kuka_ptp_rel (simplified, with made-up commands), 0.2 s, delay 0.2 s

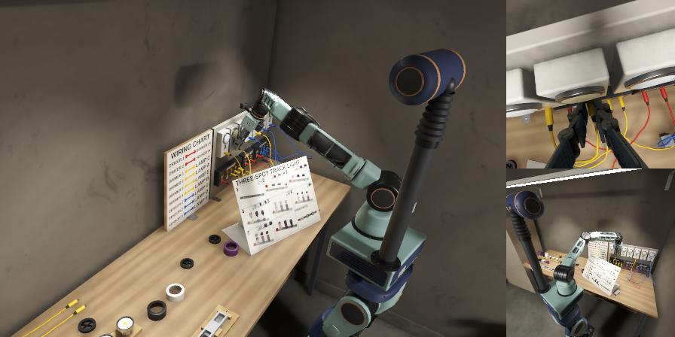R joints -20 65 -68 66 80 69 -59, 756 -75 256, 40 12 -91, 26 -97 -1, 14. Torso joints 425. Base. Camera -348 1145 1036, 56 -68 -48, -73 -67 10

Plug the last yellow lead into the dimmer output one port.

PTP_REL {A1 -0.02, A2 -0.18, A3 -0.06, A4 0.08, A5 -0.12, A6 0.10, A7 -0.02}
GRIP(24.7)
